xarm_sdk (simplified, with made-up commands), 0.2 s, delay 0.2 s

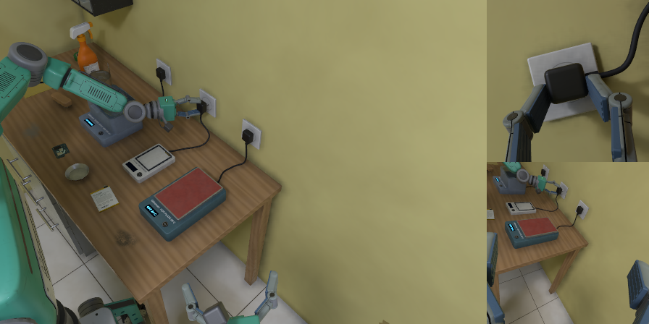R 372 -317 408, 44 86 -27, 90 -42 12, 116. L 676 413 131, 97 -23 -9, -9 3 -100, 40. Base. Camera 225 -530 965, 40 55 -73, 85 -53 6
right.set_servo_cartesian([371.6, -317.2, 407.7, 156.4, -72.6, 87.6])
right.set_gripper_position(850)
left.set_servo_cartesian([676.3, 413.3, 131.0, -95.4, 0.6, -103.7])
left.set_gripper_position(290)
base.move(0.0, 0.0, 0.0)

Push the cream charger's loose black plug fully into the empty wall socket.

right.set_servo_cartesian([371.5, -317.3, 407.7, 156.3, -72.6, 87.8])
left.set_servo_cartesian([696.7, 416.4, 130.9, -95.6, 0.6, -103.6])
left.set_gripper_position(221)
base.move(0.0, 0.1, 0.0)
